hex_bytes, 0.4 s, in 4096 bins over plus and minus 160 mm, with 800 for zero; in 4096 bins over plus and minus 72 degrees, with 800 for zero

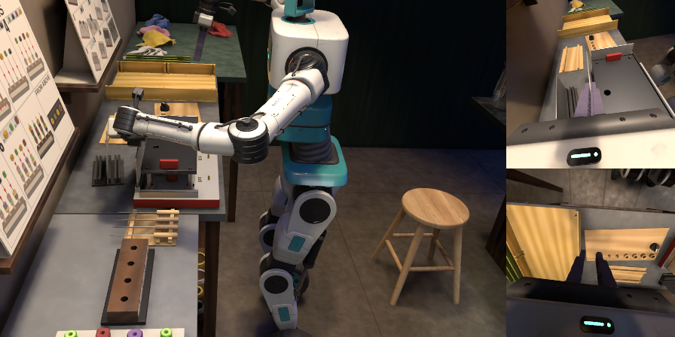R -171 593 1814, -21 98 0, 0 0 -100, 26. L -279 663 1268, -7 57 82, 100 1 9, 2. Base. Camera 806, 3 51 86, 100 -7 0

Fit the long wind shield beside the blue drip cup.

800800800800800800CC77948048797FF7B9800FF8800800800
